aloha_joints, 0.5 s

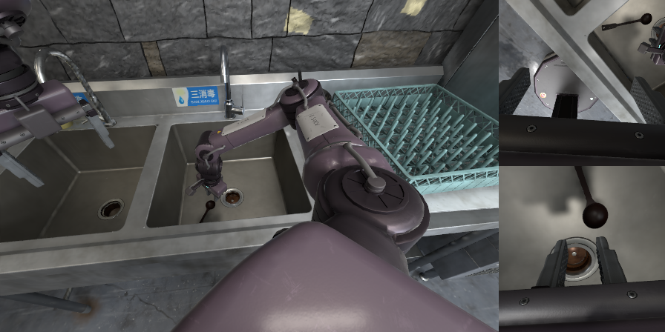R joints 82 54 -115 89 -52 -10 -147, 499 -321 134, 14 -1 -99, 99 2 14, 30. L joints 138 -12 -124 62 -77 61 156, 509 -61 551, 0 0 -100, 0 -100 0, 110. Torso joints 638. Camera 105 -64 811, 42 -52 -74, -78 -63 0
[2.406, -0.217, -2.160, 1.076, -1.351, 1.065, 2.726, 1.00, 1.431, 0.943, -2.005, 1.553, -0.910, -0.166, -2.568, 0.28, 0.638]

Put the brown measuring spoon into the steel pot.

[2.407, -0.220, -2.159, 1.076, -1.352, 1.066, 2.728, 1.00, 1.328, 0.585, -2.027, 1.262, -0.940, -0.031, -2.704, 0.28, 0.638]
